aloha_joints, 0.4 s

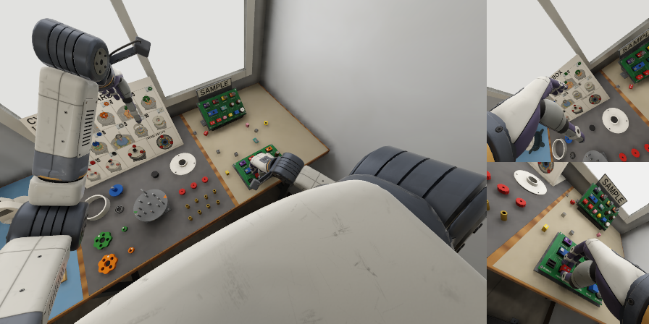R joints -27 32 -7 129 9 -61 27, 358 -263 39, 0 0 -100, 100 1 0, 9, tips 15 36 124, 23 60 125, 6 60 125, -10 42 56, -22 41 51. L joints 58 4 -39 95 17 -108 42, 609 17 336, 0 0 -100, -100 0 0, 96, tips 15 12 123, 21 -106 124, 4 -106 125, -13 -107 122, -28 -104 102. Torso joints 793. Base. Camera 107 -36 689, 44 -27 -86, -53 -85 0
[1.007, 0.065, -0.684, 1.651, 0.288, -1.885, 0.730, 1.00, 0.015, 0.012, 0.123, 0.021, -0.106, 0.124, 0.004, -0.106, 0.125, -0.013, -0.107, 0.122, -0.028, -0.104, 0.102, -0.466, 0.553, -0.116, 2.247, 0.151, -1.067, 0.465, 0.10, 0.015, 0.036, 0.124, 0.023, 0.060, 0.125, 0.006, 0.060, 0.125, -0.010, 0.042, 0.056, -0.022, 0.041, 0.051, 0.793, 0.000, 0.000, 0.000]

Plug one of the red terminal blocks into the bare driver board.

[1.008, 0.063, -0.685, 1.643, 0.288, -1.881, 0.729, 1.00, 0.015, 0.012, 0.123, 0.021, -0.106, 0.124, 0.004, -0.106, 0.125, -0.013, -0.107, 0.122, -0.028, -0.104, 0.102, -0.462, 0.544, -0.126, 2.212, 0.143, -1.039, 0.461, 0.00, 0.017, 0.063, 0.112, 0.021, 0.047, 0.120, 0.006, 0.045, 0.119, -0.010, 0.042, 0.056, -0.021, 0.041, 0.051, 0.793, 0.000, 0.000, 0.000]
